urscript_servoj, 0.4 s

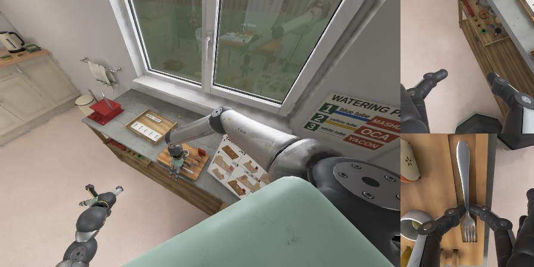R joints 71 7 -121 61 -53 -4 22, 540 -86 810, 3 -4 -100, -60 80 -5, 2, tips 0 -11 145, 23 91 137, 0 9 147, -23 92 138. L joints -17 37 -22 122 15 -60 127, 482 287 948, 67 12 -73, 17 -99 0, 62, tips 0 41 145, 23 -102 129, 0 -39 147, -23 -102 129. Torso joints 909. Base. Head -25 50. Camera 124 -31 1631, 58 -27 -77, -42 -91 0
servoj([1.2417, 0.1236, -2.1205, 1.0597, -0.9195, -0.0670, 0.3776]) # right
rq_move(251) # right
set_thumb([0.000, -0.011, 0.145]) # right
set_index([0.023, 0.091, 0.137]) # right
set_middle([0.000, 0.009, 0.147]) # right
set_ring([-0.023, 0.092, 0.138]) # right
servoj([-0.2986, 0.6521, -0.3841, 2.1305, 0.2531, -1.0433, 2.2233]) # left
rq_move(130) # left
set_thumb([0.000, 0.041, 0.145]) # left
set_index([0.023, -0.102, 0.129]) # left
set_middle([0.000, -0.039, 0.147]) # left
set_ring([-0.023, -0.102, 0.129]) # left
set_torso([0.909])
set_base([0.000, 0.000, 0.0000])
set_head([-0.4348, 0.8737])

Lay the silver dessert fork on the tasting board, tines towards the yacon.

servoj([1.2414, 0.1233, -2.1207, 1.0588, -0.9191, -0.0669, 0.3774]) # right
rq_move(236) # right
set_thumb([0.000, -0.016, 0.145]) # right
set_index([0.023, 0.092, 0.136]) # right
set_middle([0.000, 0.014, 0.147]) # right
rq_move(129) # left
set_base([0.000, 0.000, 0.0003])
